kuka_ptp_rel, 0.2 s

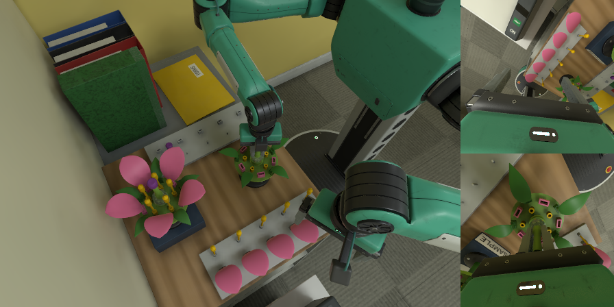R joints 93 19 -94 104 -88 86 -157, 511 3 947, 0 0 -100, -88 47 0, 18. L joints 122 52 -104 96 -69 100 -112, 575 319 1158, 0 -1 -100, 42 -91 0, 110. Torso joints 603. Base. Camera 799 349 1716, -24 -43 -87, -87 50 -1

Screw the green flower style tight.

R: PTP_REL {A1 0.68, A2 -0.08, A3 -0.93, A4 -0.03, A5 0.47, A6 -0.83, A7 23.72}
R: GRIP(0.0)
L: PTP_REL {A1 -0.08, A2 0.03, A3 -0.03, A4 0.05, A5 -0.06, A6 -0.09, A7 0.00}
SET_torso({t1 0.9})
